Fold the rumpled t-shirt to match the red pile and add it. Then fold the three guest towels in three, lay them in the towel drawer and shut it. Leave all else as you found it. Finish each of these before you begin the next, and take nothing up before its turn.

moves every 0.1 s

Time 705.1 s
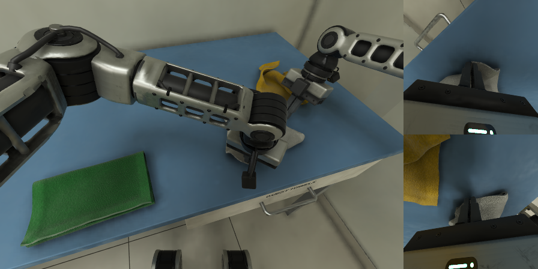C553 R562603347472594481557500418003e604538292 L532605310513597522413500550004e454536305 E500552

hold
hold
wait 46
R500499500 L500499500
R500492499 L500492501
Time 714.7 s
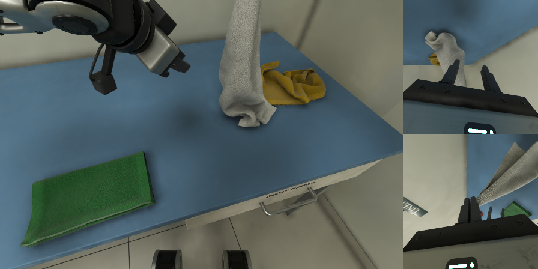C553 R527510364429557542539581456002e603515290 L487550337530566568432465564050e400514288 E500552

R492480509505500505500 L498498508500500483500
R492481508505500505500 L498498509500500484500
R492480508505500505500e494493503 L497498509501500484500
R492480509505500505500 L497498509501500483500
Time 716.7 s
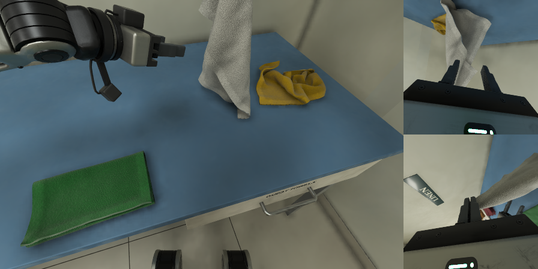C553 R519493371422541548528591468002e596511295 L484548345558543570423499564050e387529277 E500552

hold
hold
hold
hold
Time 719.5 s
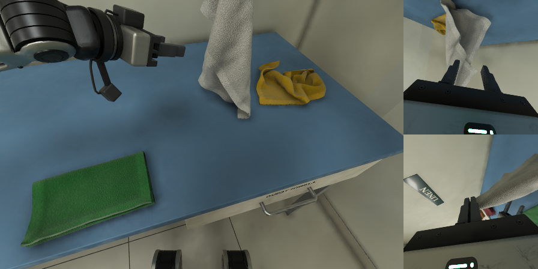C553 R519493371422541548528591468002e596511295 L484548345558543570423499564050e387529277 E500552

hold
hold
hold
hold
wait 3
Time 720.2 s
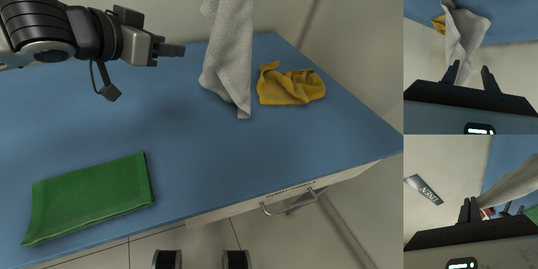C553 R519493371422541548528591468002e596511295 L484548345558543570423499564050e387529277 E500552

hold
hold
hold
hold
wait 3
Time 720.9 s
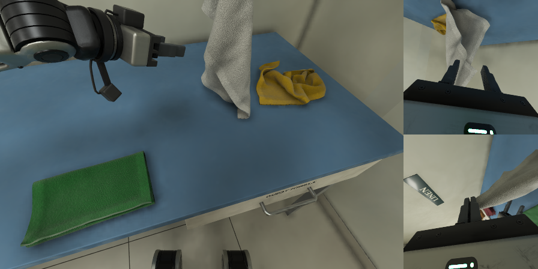C553 R519493371422541548528591468002e596511295 L484548345558543570423499564050e387529277 E500552

R500499494500497500500 L499497501500506500500
R500498489500494500500 L497492501499511500500
R500497487500494500500 L495489501499512500500
R500497487500494500500 L496490502500512501500
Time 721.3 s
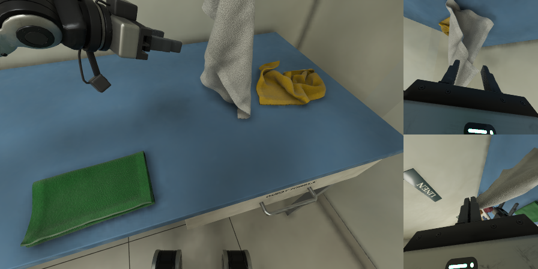C553 R519492367419541543530591470002e597511295 L483545345566543561432500574050e385526274 E500552

R500498487500493500500 L496490502500512501500
R500498487500493501500 L496490502500512501500e499494498
R500497487500494501500 L496490501500512501500
R500498487500494500500 L496490501499512501500
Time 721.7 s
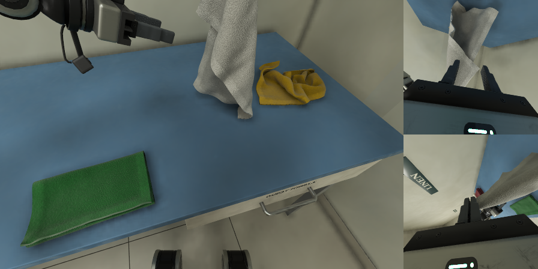C553 R520491361415540535532591473002e598513294 L481540346576544548447499585050e385524273 E500552

R500498487500493500500 L496491501499513501500
R500498487500493500500 L496490500500513500500
R500498487500494500500e503498498 L496490500500512500500
R500498487500494500500 L495490501500512501500
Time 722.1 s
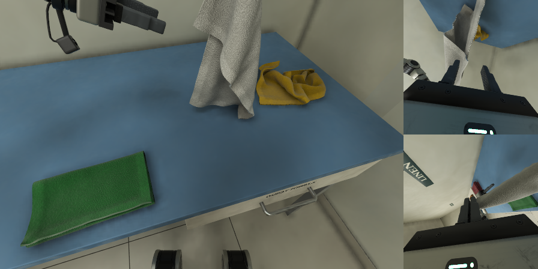C553 R520490355412541526535591476002e599513294 L479536346583545532464500593050e386526276 E500552

R500497487500494500500 L495491501500512501500
R500498487500494500500 L495491501500512501500
R500498487500494500500 L495490501499512501500
R501498488500494500500 L495491500499511500500
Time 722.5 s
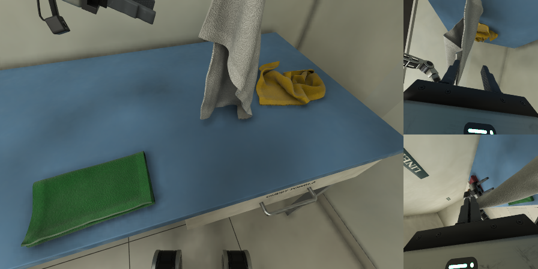C553 R520490350410541518537591479002e599514293 L477532347587547516482500598050e390527281 E500552

R501499493500496500500 L497494500500507500500
R500500497
hold
hold
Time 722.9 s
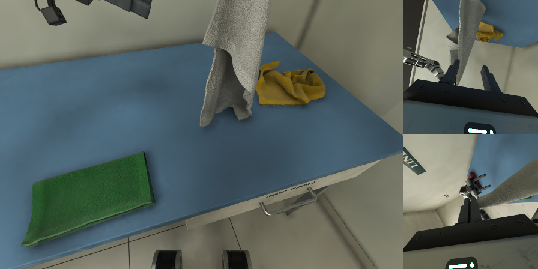C553 R520489348410541515538591481002e600514293 L476530347588547510488500599050e391527282 E500552

hold
hold
hold
hold
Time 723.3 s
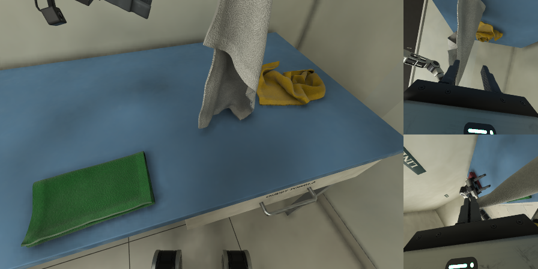C553 R520489348410541515538591481002e600514293 L476530347588547511488500599050e391527282 E500552

hold
hold
hold
hold
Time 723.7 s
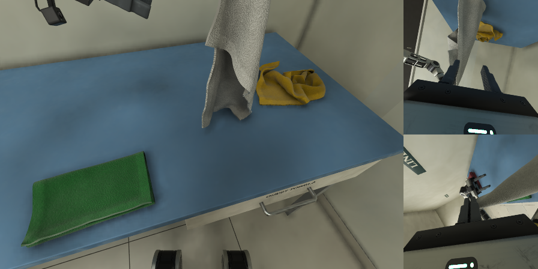C553 R520489348410541515538591481002e600514293 L476530347588547511488500599050e391527282 E500552

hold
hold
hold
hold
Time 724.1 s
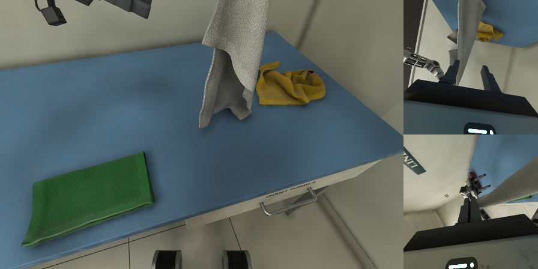C553 R520489348410541515538591481002e600514293 L476530347588547511488500599050e391527282 E500552

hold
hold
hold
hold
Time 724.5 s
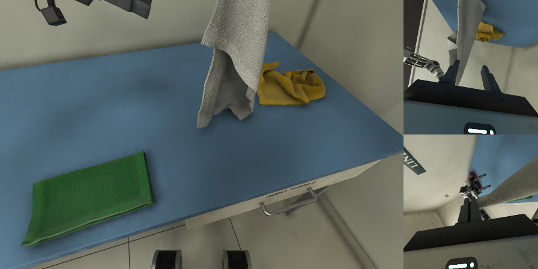C553 R520489348410541515538591481002e600514293 L476530347588547511488500599050e391527282 E500552

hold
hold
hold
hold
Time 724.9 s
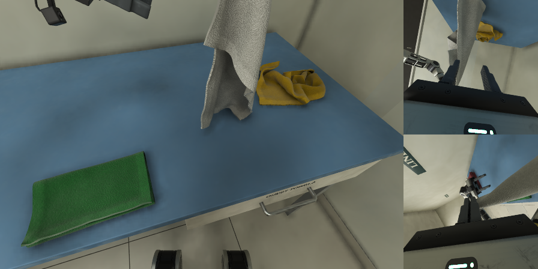C553 R520489348410541515538591481002e600514293 L476530347588547511488500599050e391527282 E500552

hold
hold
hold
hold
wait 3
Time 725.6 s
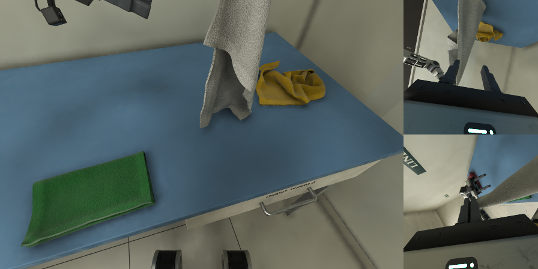C553 R520489348410541515538591481002e600514293 L476530347588547511488500599050e391527282 E500552

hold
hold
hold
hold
